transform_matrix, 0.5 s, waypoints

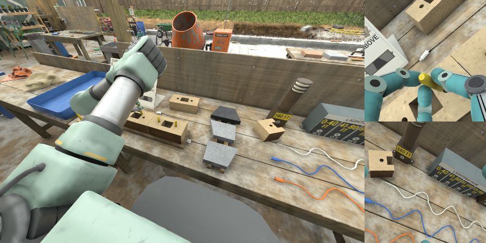R 505 -421 1185, 79 0 -62, 0 -100 0, 142, tips 0 -82 147, 71 41 147, -71 41 147. L 498 425 974, 79 -20 -58, -24 -97 0, 11, tips 0 16 147, 10 -7 143, -10 -7 143. Base. Head 21 44. Camera 102 27 1367, 66 25 -70, 35 -94 0
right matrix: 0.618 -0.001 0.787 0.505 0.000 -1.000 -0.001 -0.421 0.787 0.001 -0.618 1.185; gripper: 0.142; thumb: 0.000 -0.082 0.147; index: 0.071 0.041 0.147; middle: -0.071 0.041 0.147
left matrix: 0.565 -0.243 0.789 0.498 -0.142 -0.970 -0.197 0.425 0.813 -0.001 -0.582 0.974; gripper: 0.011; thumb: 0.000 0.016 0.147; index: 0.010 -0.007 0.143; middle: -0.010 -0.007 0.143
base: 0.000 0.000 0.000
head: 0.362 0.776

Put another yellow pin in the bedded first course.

right matrix: 0.617 0.000 0.787 0.505 0.001 -1.000 -0.002 -0.420 0.787 0.002 -0.617 1.186
left matrix: 0.565 -0.258 0.784 0.499 -0.154 -0.966 -0.208 0.421 0.811 -0.003 -0.586 0.966; gripper: 0.000; thumb: 0.000 0.012 0.146; index: 0.009 -0.004 0.142; middle: -0.009 -0.004 0.142
